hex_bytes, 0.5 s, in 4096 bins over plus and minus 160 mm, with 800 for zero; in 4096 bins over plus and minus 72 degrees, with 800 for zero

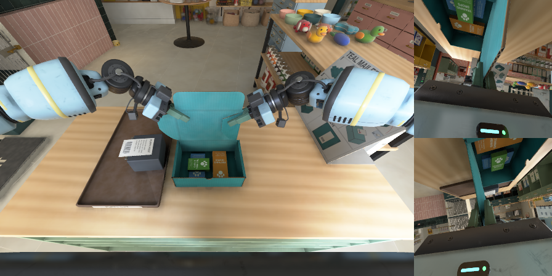R 81 356 369, -83 55 -2, 2 0 -100, 8. L -70 342 371, 76 65 1, 0 -1 100, 3. Base. Head 0 50. Camera 538, 0 77 64, 100 0 0

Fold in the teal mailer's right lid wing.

7FF7F8801800800800F137FD8008038017FC7FE9CE800800800800800
